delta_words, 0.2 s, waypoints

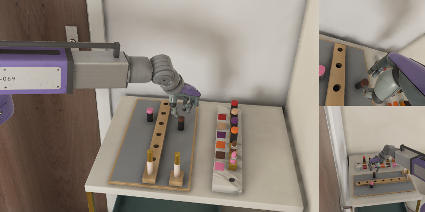R 73 721 1061, 0 100 0, 70 0 71, 30, tips 15 25 122, 23 70 123, 6 70 123, -9 32 78, -19 32 70. Base. Camera 1619, 0 55 83, 100 0 0

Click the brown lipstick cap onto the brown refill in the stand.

R down 22 tipaway 0 close 9t500504500i500495500m500495500r500500500l501500501 B500501500
